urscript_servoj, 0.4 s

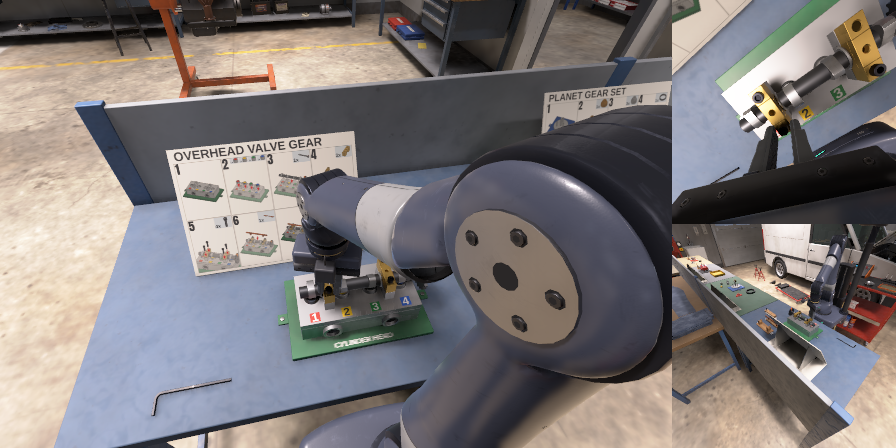R joints -15 10 110 0 60 34, 360 82 140, 1 0 -100, -31 -95 0, 19. Torso joints 499. Base. Head -11 46. Camera 19 138 666, 68 -14 -72, -20 -98 0
servoj([-0.2664, 0.1755, 1.9210, -0.0046, 1.0390, 0.5871])
rq_move(211)
set_torso([0.499])
set_base([0.000, 0.000, 0.0000])
set_head([-0.1997, 0.8010])

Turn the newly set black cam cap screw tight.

servoj([-0.2687, 0.1756, 1.9190, -0.0071, 1.0413, -0.3820])
